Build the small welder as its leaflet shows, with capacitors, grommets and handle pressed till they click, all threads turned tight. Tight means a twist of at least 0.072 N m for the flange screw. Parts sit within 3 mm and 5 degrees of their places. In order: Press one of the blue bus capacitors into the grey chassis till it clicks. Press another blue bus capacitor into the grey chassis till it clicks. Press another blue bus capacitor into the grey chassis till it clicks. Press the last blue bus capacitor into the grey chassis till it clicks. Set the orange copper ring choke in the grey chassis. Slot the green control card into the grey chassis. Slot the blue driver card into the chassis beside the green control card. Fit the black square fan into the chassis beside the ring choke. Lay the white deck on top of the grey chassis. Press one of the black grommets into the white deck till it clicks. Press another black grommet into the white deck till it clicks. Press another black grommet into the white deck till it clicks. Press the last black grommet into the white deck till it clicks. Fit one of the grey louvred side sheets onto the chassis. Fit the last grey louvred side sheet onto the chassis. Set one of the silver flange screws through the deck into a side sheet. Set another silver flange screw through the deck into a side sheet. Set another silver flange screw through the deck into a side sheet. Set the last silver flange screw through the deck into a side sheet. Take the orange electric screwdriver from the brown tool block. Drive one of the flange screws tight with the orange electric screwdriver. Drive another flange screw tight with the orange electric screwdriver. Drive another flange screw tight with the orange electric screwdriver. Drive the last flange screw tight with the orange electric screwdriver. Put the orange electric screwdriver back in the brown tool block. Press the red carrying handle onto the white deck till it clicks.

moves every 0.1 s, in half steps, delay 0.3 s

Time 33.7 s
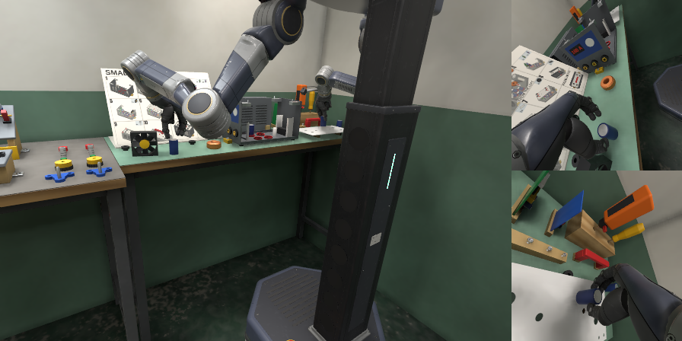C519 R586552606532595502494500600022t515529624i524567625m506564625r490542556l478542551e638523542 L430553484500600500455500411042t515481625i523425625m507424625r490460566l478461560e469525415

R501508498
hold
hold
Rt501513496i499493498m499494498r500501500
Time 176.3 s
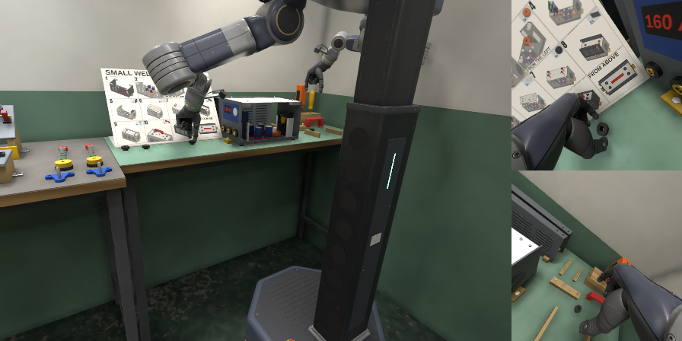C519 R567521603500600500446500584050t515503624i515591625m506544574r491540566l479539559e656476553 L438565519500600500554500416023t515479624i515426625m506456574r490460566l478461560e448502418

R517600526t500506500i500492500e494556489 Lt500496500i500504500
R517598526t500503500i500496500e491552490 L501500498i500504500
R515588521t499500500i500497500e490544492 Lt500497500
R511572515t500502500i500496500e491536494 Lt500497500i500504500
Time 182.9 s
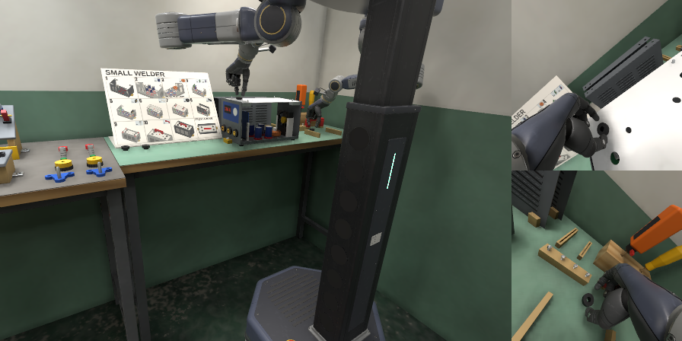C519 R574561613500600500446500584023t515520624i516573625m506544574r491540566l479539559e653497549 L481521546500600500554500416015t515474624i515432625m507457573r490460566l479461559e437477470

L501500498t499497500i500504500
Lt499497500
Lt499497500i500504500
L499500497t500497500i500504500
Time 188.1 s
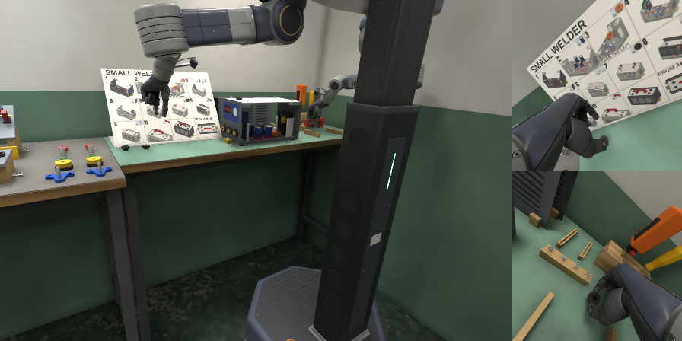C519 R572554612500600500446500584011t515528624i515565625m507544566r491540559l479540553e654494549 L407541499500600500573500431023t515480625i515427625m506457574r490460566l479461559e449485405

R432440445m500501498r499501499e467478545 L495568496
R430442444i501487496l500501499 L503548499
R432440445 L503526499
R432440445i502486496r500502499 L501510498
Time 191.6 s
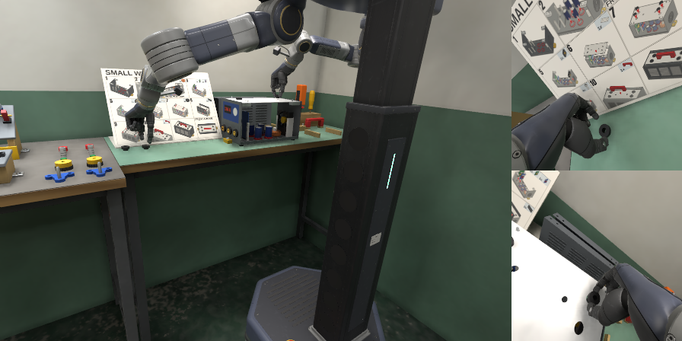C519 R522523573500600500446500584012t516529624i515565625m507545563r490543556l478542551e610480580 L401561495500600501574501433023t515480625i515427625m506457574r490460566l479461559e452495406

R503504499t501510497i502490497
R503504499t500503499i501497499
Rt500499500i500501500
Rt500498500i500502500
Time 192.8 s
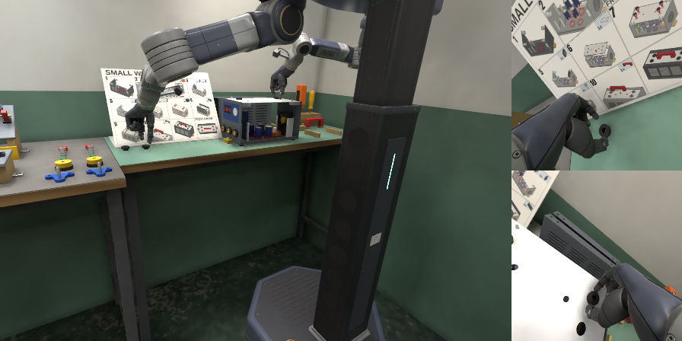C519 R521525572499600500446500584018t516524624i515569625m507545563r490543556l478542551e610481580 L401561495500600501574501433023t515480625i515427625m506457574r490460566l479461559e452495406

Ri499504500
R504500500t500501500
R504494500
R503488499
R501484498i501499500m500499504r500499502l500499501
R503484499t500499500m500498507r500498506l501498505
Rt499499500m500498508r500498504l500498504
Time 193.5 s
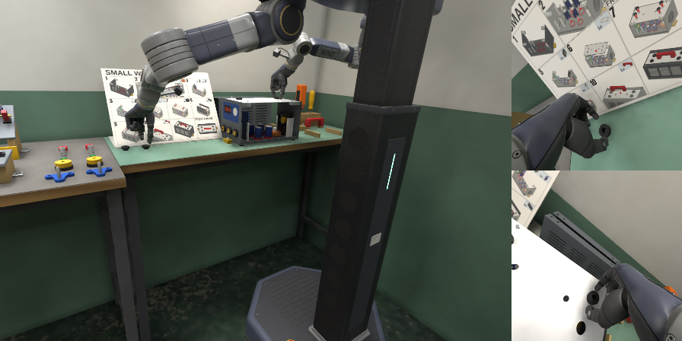C519 R522524573500600500446500584020t516524624i514572625m507545563r490543556l478542551e610480580 L401561495500600501574501433023t515480625i515427625m506457574r490460566l479461559e452495406

R503496499m500500506r500497504l501498504
Rm500501505r500498504l500499505
Rt500503500i500496500r500499505
Rr500501504
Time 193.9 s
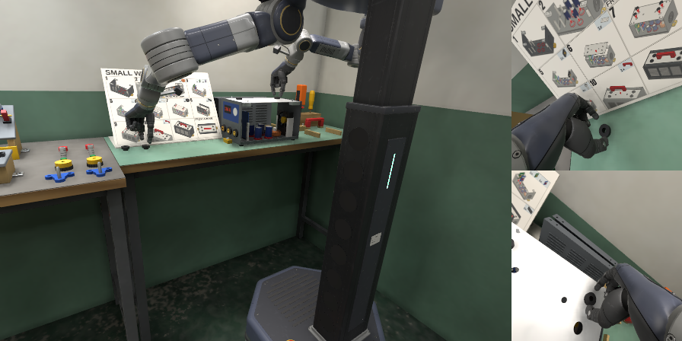C519 R522522572500600500446500584019t516523624i515571625m507543570r490541560l478540555e609479580 L401561495500600501574501433023t515480625i515427625m506457574r490460566l479461559e452495406

Rt500503500i500496500
Rt500503500i500496500
Ri500496500
Rt500503500i500496500
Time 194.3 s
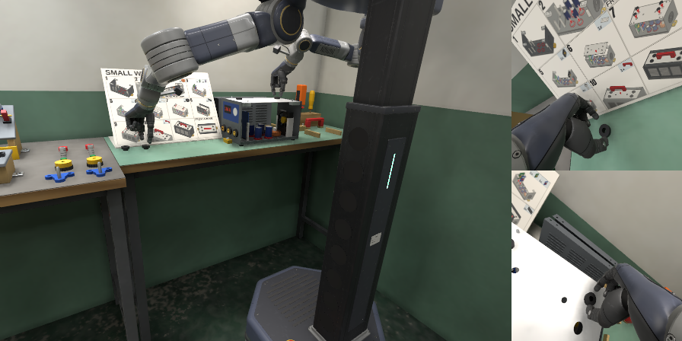C519 R521521572500600500446500584016t515526624i515568625m507544574r490540565l478539559e609479580 L401561495500600501574501433023t515480625i515427625m506457574r490460566l479461559e452495406

Rt499503500i500496500
Ri500496500
Rt499503500i500496500
Rt500503500i500495500
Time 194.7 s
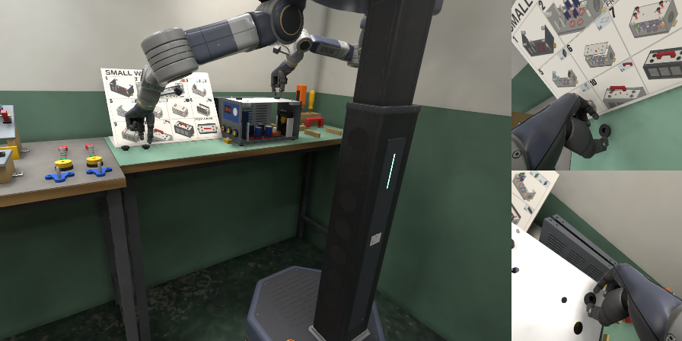C519 R522522572500600500446500584010t515529624i515563625m507544574r490540566l478539559e609479580 L401561495500600501574501433023t515480625i515427625m506457574r490460566l479461559e452495406

Rt500503500i500495500
Rt500503500i500495500
Rt500503500i500495500
Rt500503500i501495500
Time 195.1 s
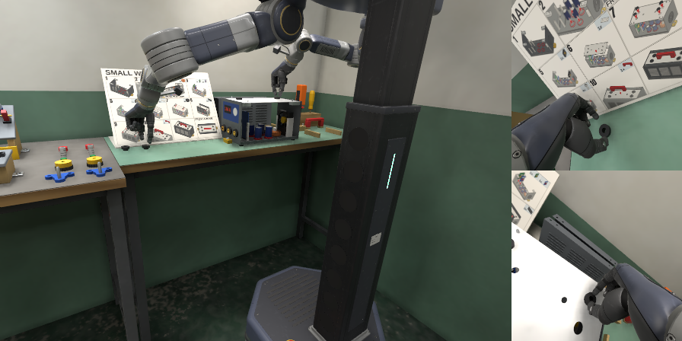C519 R522522572500600500446500584005t515532624i516559625m507544574r490540566l478539559e609479580 L401561495500600501574501433023t515480625i515427625m506457574r490460566l479461559e452495406

Rt500503501i501495500
Rt500503500
Rt500504500
Rt500505500
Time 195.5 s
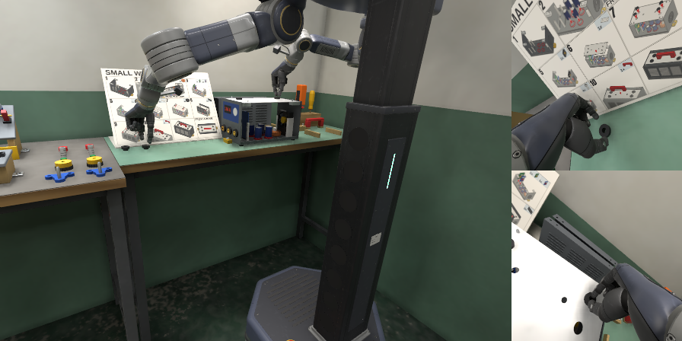C519 R522522572500600500446500584000t515536624i517553626m507544574r490540566l478539559e609479580 L401561495500600501574501433023t515480625i515427625m506457574r490460566l479461559e452495406

Rt500505500
hold
Rt500504498i500497499
R503500499m500500499r500500499l501500499
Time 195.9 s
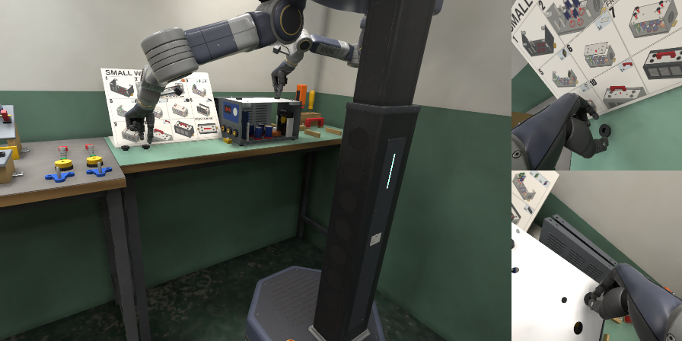C519 R522522572500600500446500584000t515538625i517550625m507544574r490540566l478539559e609479580 L401561495500600501574501433023t515480625i515427625m506457574r490460566l479461559e452495406

Rm500500498r500500498
R504500500t501505499i501497499m500500497r500500497l500501498
Rt501506499i501496499m500500497l500500498
R503500499t501505499i501497499m500500497r500500498l500500498e502496501
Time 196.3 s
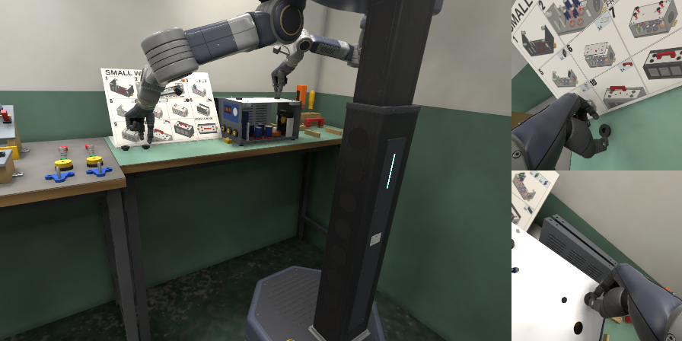C519 R522522572500600500446500584000t514538624i517550625m507544573r490540565l479539559e609479580 L401561495500600501574501433023t515480625i515427625m506457574r490460566l479461559e452495406

Rt501504499i500499500m500500499e497492501
R503500499t500505498i500496499
R503502499m500500499r500501499l500501499
R502506501
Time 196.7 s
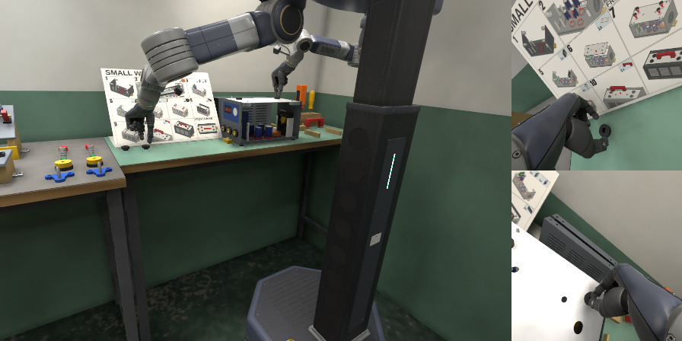C519 R522522572500600500446500584000t515539625i517551625m507544570r490540562l479539556e609478580 L401561495500600501574501433023t515480625i515427625m506457574r490460566l479461559e452495406

R504512500i501496499r500501499
R504516500t501507498i501494498 L503498499
R506522500t502512496i502488495m500500499r499500498l500500499
R506526502t502515495i502486494m500500497r499500497l500501498
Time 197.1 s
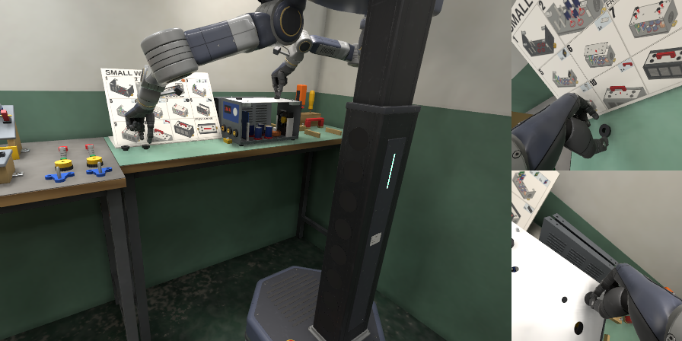C519 R522522572499600500446499584000t514539624i517550625m507544569r490541562l478540556e610479580 L401561495500600501574501433023t515480625i515427625m506457574r490460566l479461559e452495406

R506530502t502510497i502492497
R506536502r500501498l501500498
R507538505
Rt504514495i499489495
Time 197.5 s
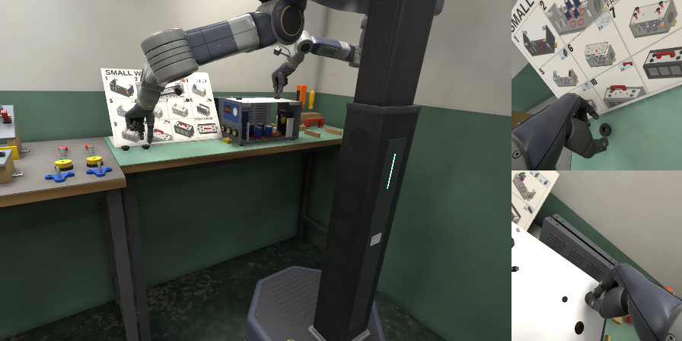C519 R522523572498600500445499584000t514540624i523545624m507544566r490541559l478541554e610480580 L401561495500600501574501433023t515480625i515427625m506457574r490460566l479461559e452495406

Rm500501498r500501499l500501499
Rr500501498
Rt505513496m500501498l500501499
R508526507l500500499 L500506504
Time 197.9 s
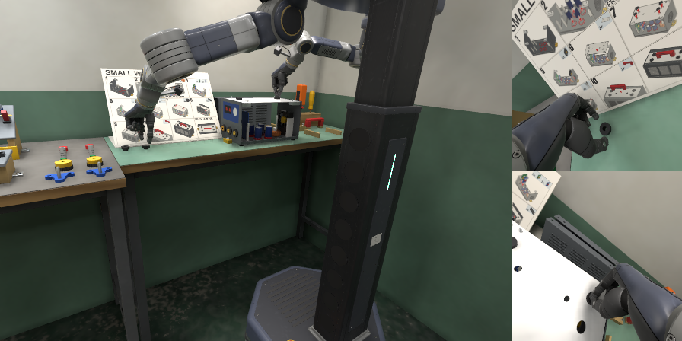C519 R521523572498600500445499584000t511541623i518548625m507545564r490542557l478542552e610480580 L401561494500600501574501433023t515480625i515427625m506457574r490460566l479461559e452496406

R508506507m500500499 L503518503
R513486512e506486500 L504524501
R524470516e520474497 L504520500
R543464522 L504512495t500494500i500505500
R566476533 L502504494
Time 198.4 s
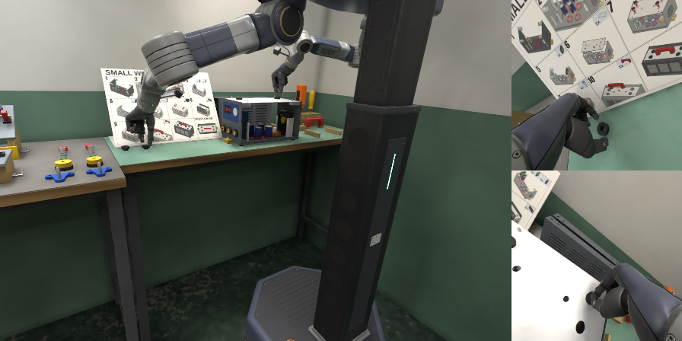C519 R522522573500600499446501584000t511541623i517548625m507545563r490543556l478542551e611479580 L401565495500600501574501433023t515480625i515427625m506457574r490460566l479461559e453497407

R579484545 Li500505500
R583490551e597506457 Lt500495500i500506500
R582492552e593502451 Lt500496500
R581490552t505509497i501491496m500501498r500501498l500501499 Lt500495500i500506500
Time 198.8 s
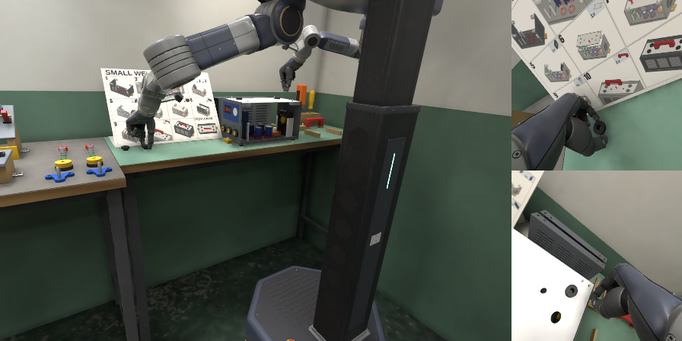C519 R535516581500600500446500584000t511541623i517548625m507545563r490543556l478542551e626478575 L402566495500600501574501433015t515474625i515431626m506457574r490460566l479461559e453498407

R581490550t504502499i500499499m500500499r500501499 L503500499t500497499i500504499
R581490550m500499502r500500501l501500501 Lt500491497i501509497m500500498r500500498l500500498
R575494545t504502499i501499499m500499504r500499503l501498503e550506451 Lt501486495i502514495m500500497r500500497
R562502538i501498500m500499504r500498504e538506459 Lt501485496m500500497l501500497
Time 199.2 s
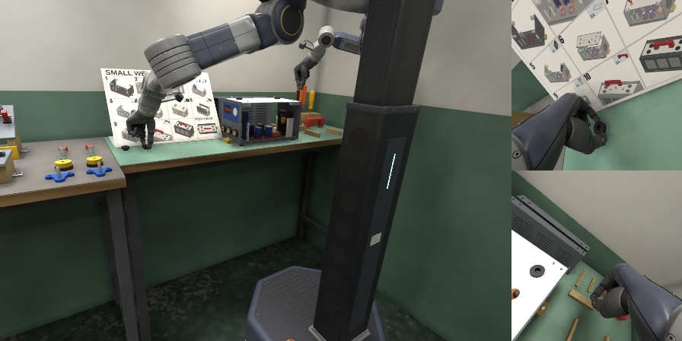C519 R555514594500600500446500584000t511540623i517549625m507545562r490543555l478542550e645479564 L402566495500600501574501433012t515472625i515434626m506457574r490460566l479461559e453498407

R542510525m500500503l501499503e521510474 Li502514496m500500497r500500497
R518516509e509508488 Lm500500497r500500497l501499498
R503514499t503502499m500500502r500500501e501506498 L503490499m500500497l501500498
L504472500m500500497r500500497l500500498
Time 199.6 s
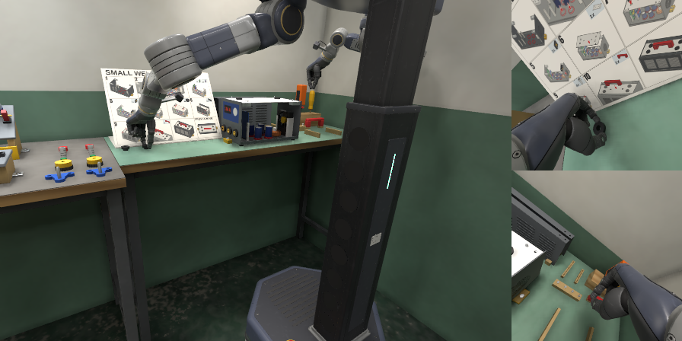C519 R567515601500600500446500584000t512540623i518550625m507544567r490541559l479540554e654481554 L402566495500600501574501433010t515472624i515436625m507456571r490460562l479461556e453498407

L519460507500502500500
L548452521500508500500m500500497r500499497l500500498e493476495
R503500499 L568448529500512500500
L579448534498514499500m500500497l500499498
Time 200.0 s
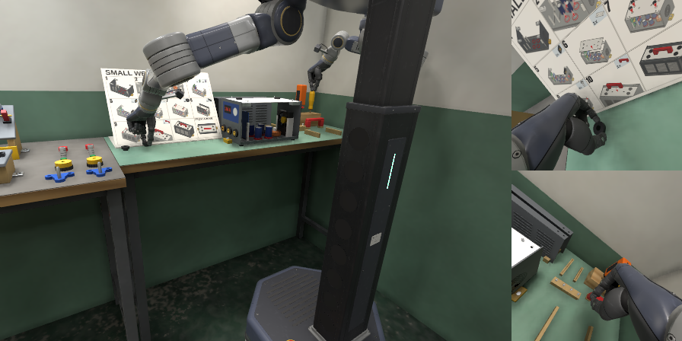C519 R566516601500600500446500584000t512540623i518549625m507544568r490541560l479540555e654482554 L405560497500600501573501432010t515471624i515435625m507456567r490460559l479460554e453497406

Ri501499499 L584448538500514500500m500500497r499499498
Rt503502500 L584448538500514500500e484482513
L583448535500514500500e479478520
Rt502503499 L584448538500516500500m500499499r500498499l500499499e476482527
